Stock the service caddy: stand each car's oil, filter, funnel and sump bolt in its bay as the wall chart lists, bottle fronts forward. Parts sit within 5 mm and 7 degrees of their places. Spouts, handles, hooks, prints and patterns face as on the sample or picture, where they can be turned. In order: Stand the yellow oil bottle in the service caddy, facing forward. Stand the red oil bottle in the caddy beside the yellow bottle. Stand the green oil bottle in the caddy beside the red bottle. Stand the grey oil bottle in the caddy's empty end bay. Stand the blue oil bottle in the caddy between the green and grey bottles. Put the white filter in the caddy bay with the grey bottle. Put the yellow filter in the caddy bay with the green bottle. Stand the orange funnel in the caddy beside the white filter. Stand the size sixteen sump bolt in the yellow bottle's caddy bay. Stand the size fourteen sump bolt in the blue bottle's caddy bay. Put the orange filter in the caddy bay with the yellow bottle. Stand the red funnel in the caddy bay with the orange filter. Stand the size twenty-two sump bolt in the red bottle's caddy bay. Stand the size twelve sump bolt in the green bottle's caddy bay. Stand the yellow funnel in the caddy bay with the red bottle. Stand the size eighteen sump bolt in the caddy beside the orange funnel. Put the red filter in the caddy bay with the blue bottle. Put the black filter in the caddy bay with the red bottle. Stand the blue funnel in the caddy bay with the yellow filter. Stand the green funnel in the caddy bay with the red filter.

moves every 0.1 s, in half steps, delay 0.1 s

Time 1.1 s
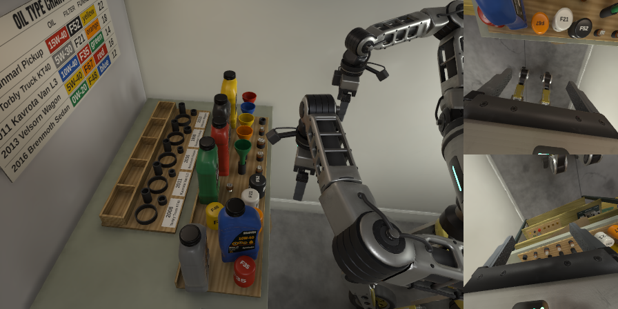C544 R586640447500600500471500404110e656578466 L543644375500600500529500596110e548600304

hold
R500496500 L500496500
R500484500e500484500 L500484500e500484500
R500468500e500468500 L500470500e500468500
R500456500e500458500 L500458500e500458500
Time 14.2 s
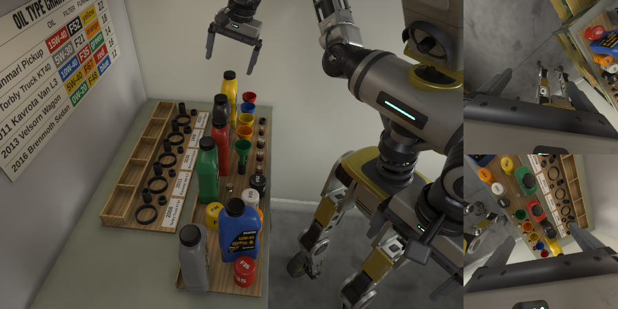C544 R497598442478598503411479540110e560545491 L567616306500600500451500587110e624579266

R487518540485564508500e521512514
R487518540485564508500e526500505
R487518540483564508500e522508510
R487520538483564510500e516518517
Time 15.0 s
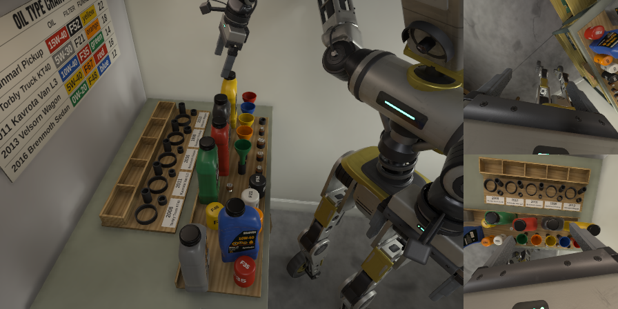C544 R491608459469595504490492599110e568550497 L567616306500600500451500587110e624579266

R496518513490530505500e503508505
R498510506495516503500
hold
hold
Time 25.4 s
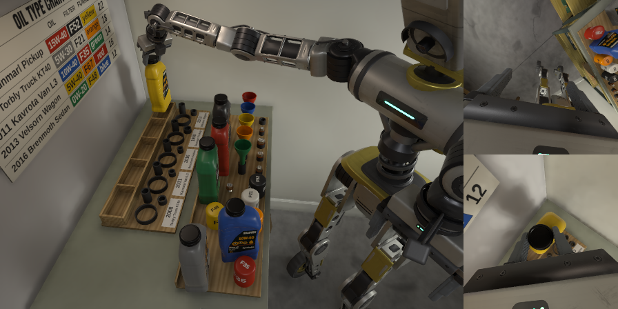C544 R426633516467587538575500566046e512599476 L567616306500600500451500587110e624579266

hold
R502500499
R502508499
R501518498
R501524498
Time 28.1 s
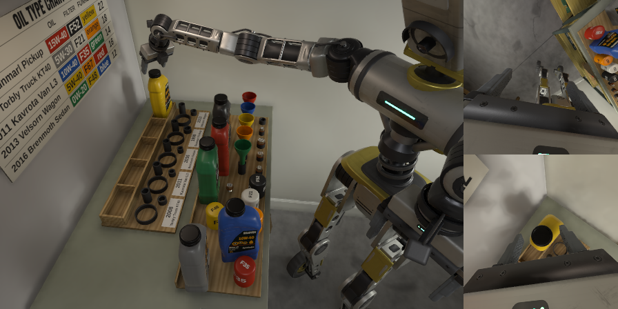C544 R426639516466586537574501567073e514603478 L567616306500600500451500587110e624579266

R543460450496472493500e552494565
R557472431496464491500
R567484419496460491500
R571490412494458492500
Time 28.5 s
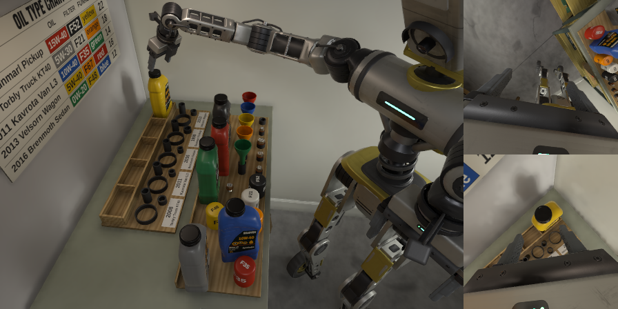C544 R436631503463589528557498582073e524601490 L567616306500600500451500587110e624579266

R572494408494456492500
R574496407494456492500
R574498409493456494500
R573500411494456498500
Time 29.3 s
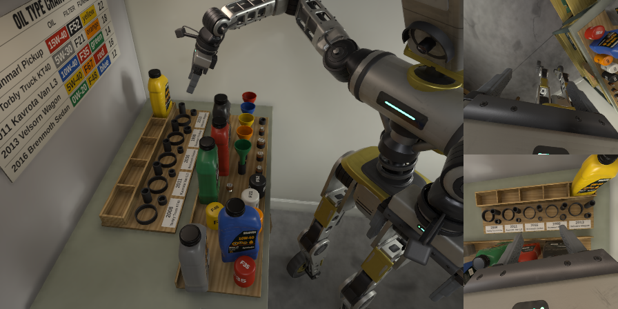C544 R468629464458591497494500600073e550574504 L567616306500600500451500587110e624579266

R571510410496458507500e529490506
R568514413496458507500
R561518424498462508500
R546524442498470508500
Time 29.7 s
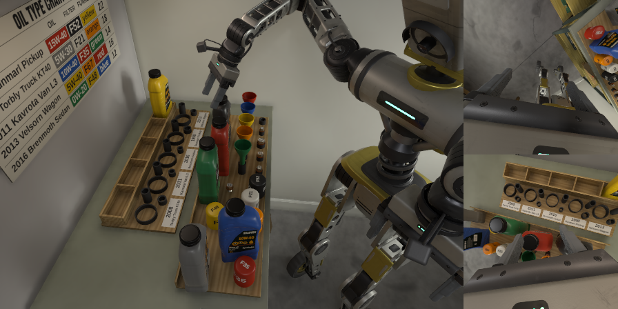C544 R485632443456588481460500592073e558571505 L567616306500600500451500587110e624579266

R529520463498480506500
R513510483499490502500
hold
R500500500498500499500
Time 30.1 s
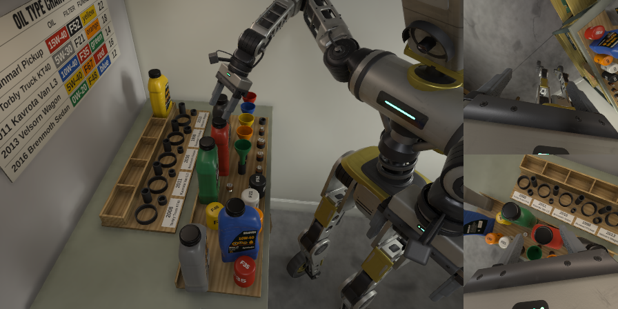C544 R489635438456587476451499587073e558571505 L567616306500600500451500587110e624579266

hold
hold
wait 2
R498502501
hold
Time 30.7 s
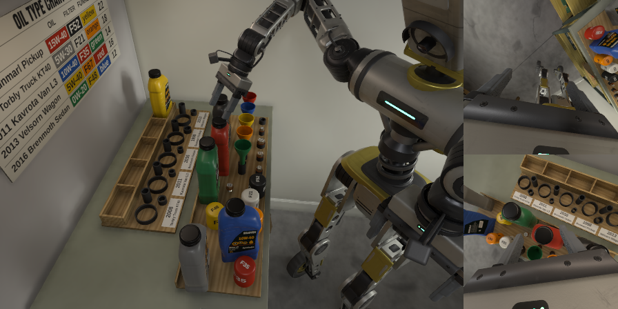C544 R489635438456587476452500587073e558571505 L567616306500600500451500587110e624579266

hold
hold
R500510500
R500520500
R500530500
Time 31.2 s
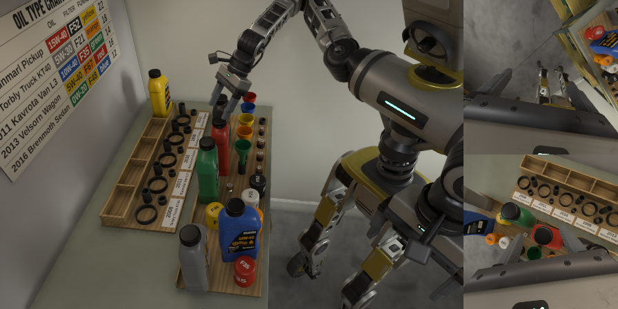C544 R489636438456587476452500587073e558571505 L567616306500600500451500587110e624579266

R500538500
R500540500
R499536502
R499526502
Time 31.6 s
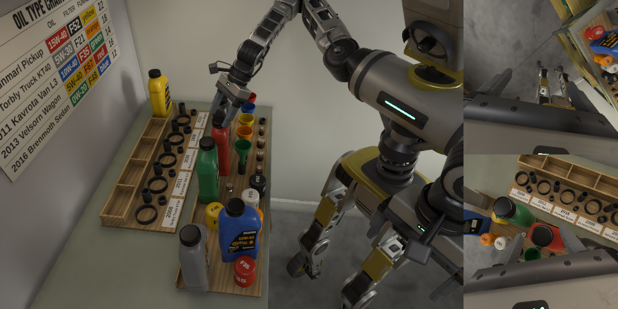C544 R489644438456587476451500587073e555572505 L567616306500600500451500587110e624579266

R500516500
R500508500
hold
hold
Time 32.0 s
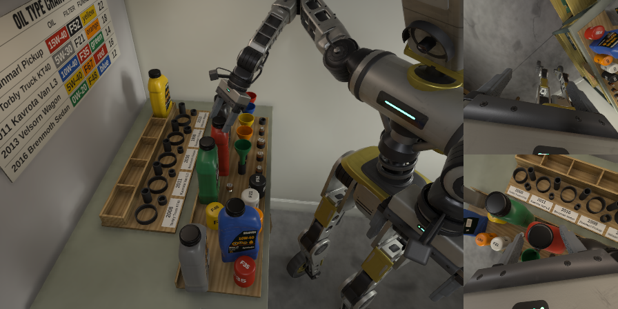C544 R488648438456587476451500587073e553574505 L567616306500600500451500587110e624579266

R500500500500500500460
R500500500500500500460
R500500500500500500460
R500500500500500500460
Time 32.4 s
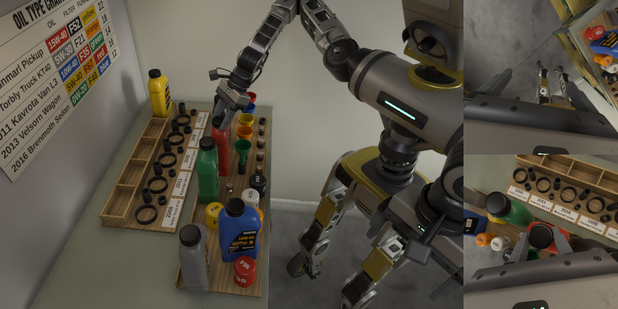C544 R488648438456586476451500587046e553574505 L567616306500600500451500587110e624579266

R500498500500500500490
R500490500500500500490
R498478501500500500490
R487454501
R474436503501502502500
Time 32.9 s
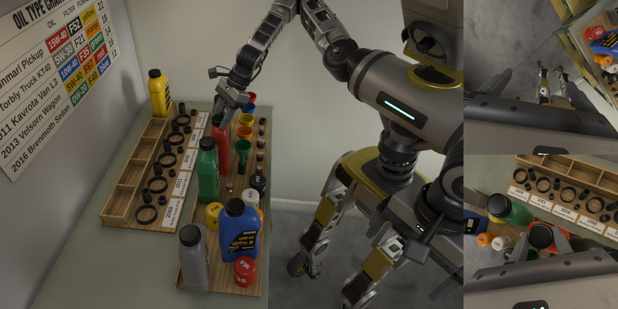C544 R487644439457587476452500587046e554573505 L567616306500600500451500587110e624579266

R450426507
R426434512499502504500
R410450518499504504500
R402466522
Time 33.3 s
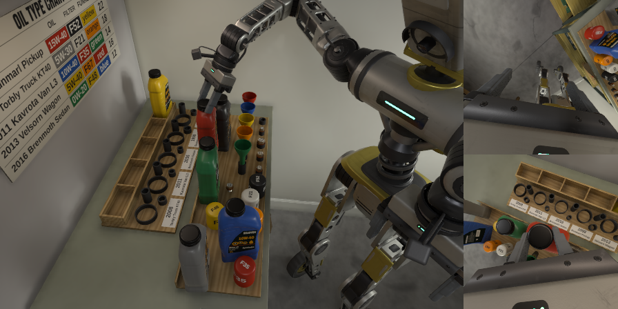C544 R475632441457587477453500588046e551575505 L567616306500600500451500587110e624579266

R401476528499504504500
R399484534499504504500
R401488540
R404492545501504502500
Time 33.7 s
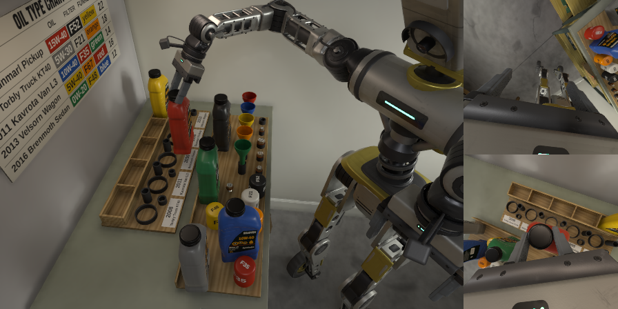C544 R453628448456587478455500589046e538587501 L567616306500600500451500587110e624579266

R408496553
R414500561501504504500
R423502572
R434504579501504502500
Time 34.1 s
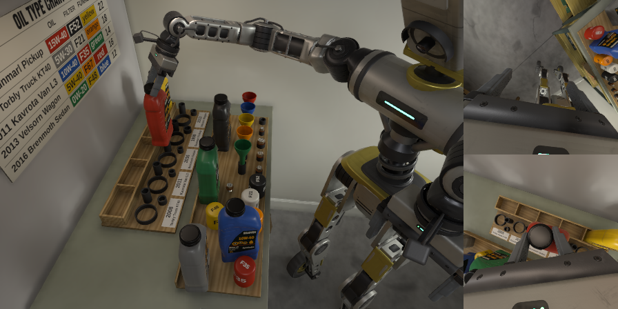C544 R431630462455587479457500590046e524602490 L567616306500600500451500587110e625579266

R446504580
R459504580501504502500
R475502572501504502500
R488500557
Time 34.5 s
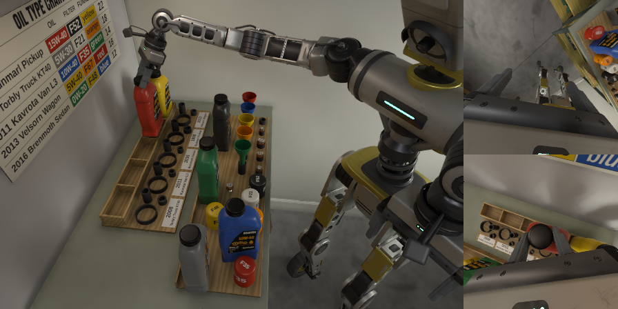C544 R423633477455587479459500591046e518603483 L567616306500600500451500587110e625579266

R493496538501502502500
R498494522
hold
R501492502
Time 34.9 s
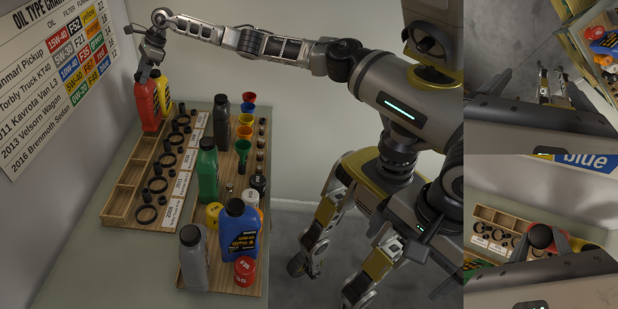C544 R421634484454587480460500592046e516601481 L567616306500600500451500587110e625579266

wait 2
R502494501
hold
R502492501
hold
R504492499
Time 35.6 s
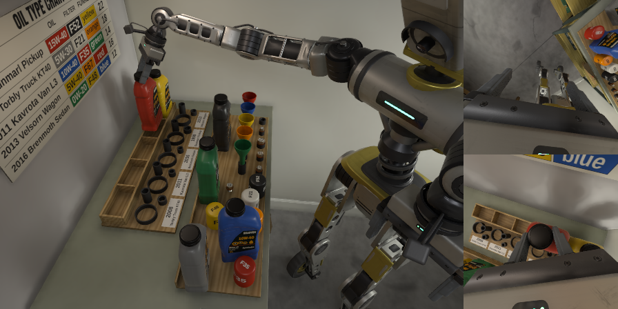C544 R421634485454587480460500592046e516601481 L567616306500600500451500587110e624579266

hold
hold
hold
R502498499
R505506497
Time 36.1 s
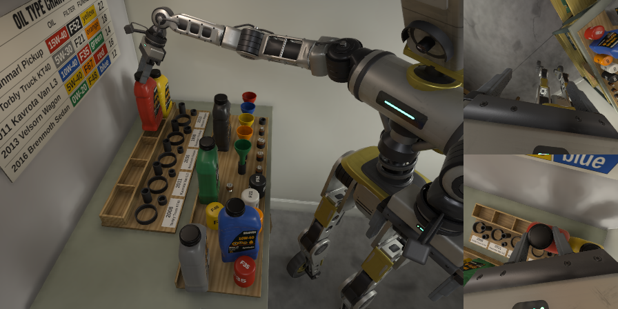C544 R421634485454587480460500592046e516601481 L567616306500600500451500587110e624579266

R505516497500502500500
R504524499
R504526499
R504526499
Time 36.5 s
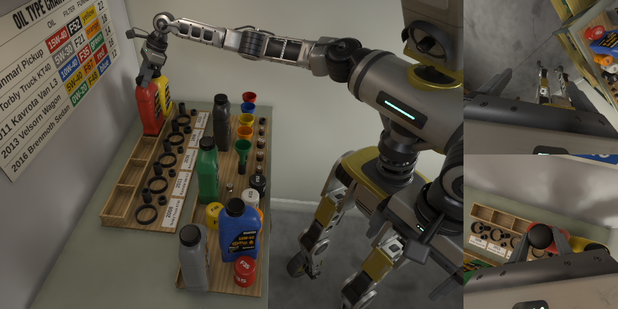C544 R422639484454586480461500592046e518604483 L567616306500600500451500587110e624579266

R502526501
R502524501
R502516501
R502506501
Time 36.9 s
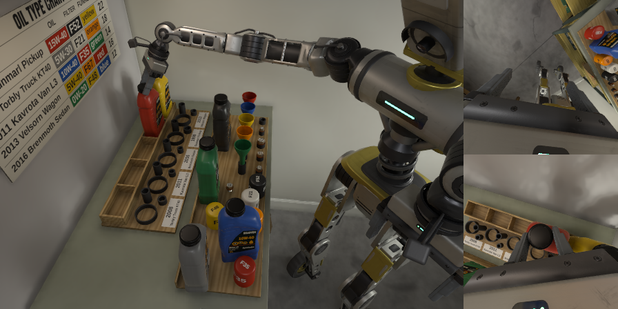C544 R422645484454586480461500592046e518606483 L567616306500600500451500587110e624579266

R502498501
hold
hold
R502498499499500502527
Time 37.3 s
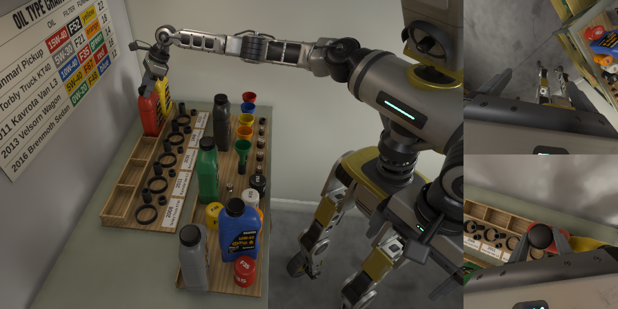C544 R422647484454587480461500592046e518606483 L567616306500600500451500587110e624579266

hold
R502496501
hold
R500504500
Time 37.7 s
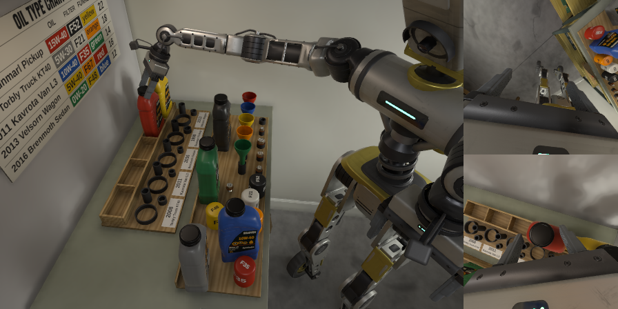C544 R422646484453586480461500592073e519606483 L567616306500600500451500587110e624579266

R502494501
R502482501
R502464501502498499500
R504450495502494499500
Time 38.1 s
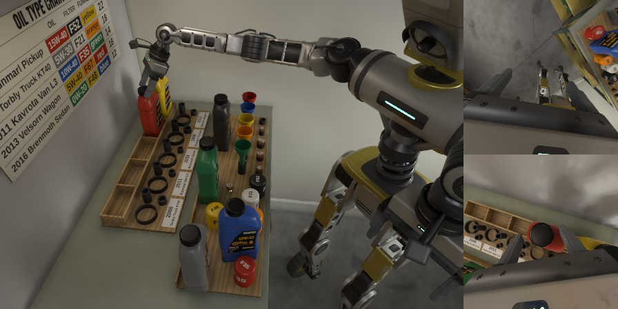C544 R422644484453586480461500592073e518605483 L567616306500600500451500587110e624579266

R516448480505484495500
R532452461510470493500
R548464441515454490500
R563476424516442486500
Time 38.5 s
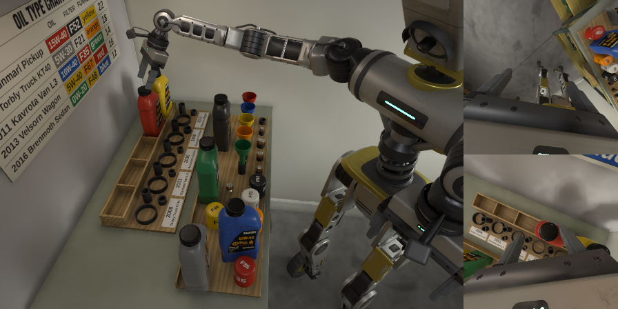C544 R427633478461589478445496584073e519602485 L567616306500600500451500587110e624579266

R569486418514436487500
R572492415512434489500
R572496415508434488500
R572496415504434487500
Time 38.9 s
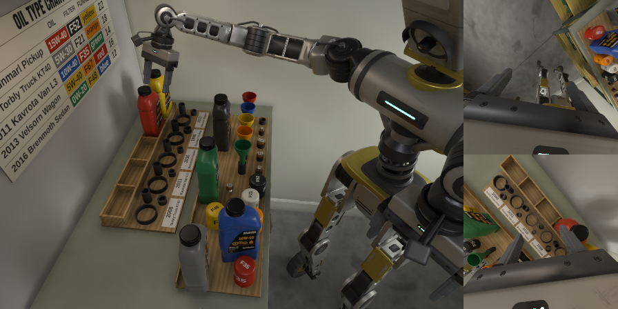C544 R442630460480595474412495548073e520601486 L567616306500600500451500587110e624579266

R573498413501434490500
R573498413496434491500
R572500415493434490500
R573504413490434491500
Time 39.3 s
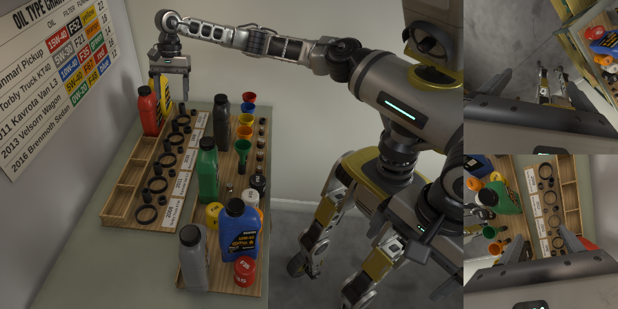C544 R456629444499596471400501506073e519603485 L567616306500600500451500587110e624579266

R573506413486434492500
R572508416483436493500e487510482
R566514421481440493500e490506485
R560520430481444493500
